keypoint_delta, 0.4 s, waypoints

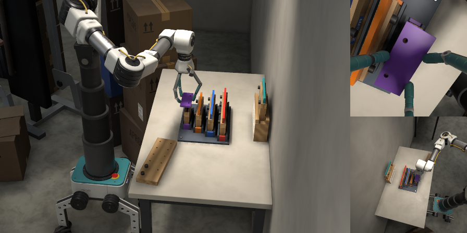R 43 1245 1944, 0 100 -1, -99 0 16, 54, tips 0 -39 199, 27 15 198, -26 16 199. Base. Camera 1381, 0 57 82, 100 0 0

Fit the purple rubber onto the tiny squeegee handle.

R498524504485500504515500496t500519497i495488497m506486497 B500500500
